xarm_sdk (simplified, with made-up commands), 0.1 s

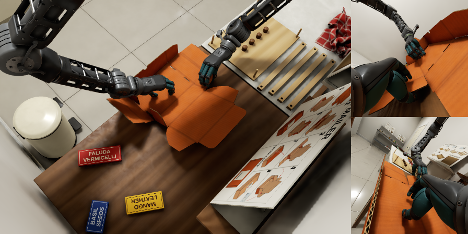R 61 -114 27, 10 32 -94, 16 93 33, 40, tips 15 19 124, 21 74 126, 4 75 125, -13 75 121. L 115 66 36, 38 -40 -83, -7 89 -46, 43, tips 14 -17 125, 21 -75 126, 4 -76 126, -12 -76 122. Base. Camera 580 -443 1079, -34 27 -90, 53 84 5
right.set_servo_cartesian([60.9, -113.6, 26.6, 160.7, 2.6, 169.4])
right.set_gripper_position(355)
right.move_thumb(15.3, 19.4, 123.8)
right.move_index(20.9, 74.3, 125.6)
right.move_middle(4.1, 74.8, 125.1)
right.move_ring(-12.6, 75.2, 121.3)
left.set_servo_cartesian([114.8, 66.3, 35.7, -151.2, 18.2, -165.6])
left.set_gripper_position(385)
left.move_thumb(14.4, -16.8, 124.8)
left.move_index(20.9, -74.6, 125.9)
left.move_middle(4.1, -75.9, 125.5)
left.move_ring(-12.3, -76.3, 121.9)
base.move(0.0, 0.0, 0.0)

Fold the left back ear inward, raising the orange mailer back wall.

right.set_servo_cartesian([61.1, -115.4, 20.6, 160.5, 2.8, 169.4])
right.set_gripper_position(457)
right.move_thumb(14.3, 7.4, 125.8)
right.move_index(20.9, 74.6, 124.9)
right.move_middle(4.1, 74.9, 125.1)
right.move_ring(-12.6, 75.3, 121.1)
left.set_servo_cartesian([102.8, 59.2, 52.6, -152.4, 19.2, -165.5])
left.set_gripper_position(349)
left.move_thumb(14.6, -16.2, 124.8)
left.move_index(21.0, -67.6, 125.9)
left.move_middle(4.1, -70.9, 125.5)
left.move_ring(-12.3, -70.3, 121.9)
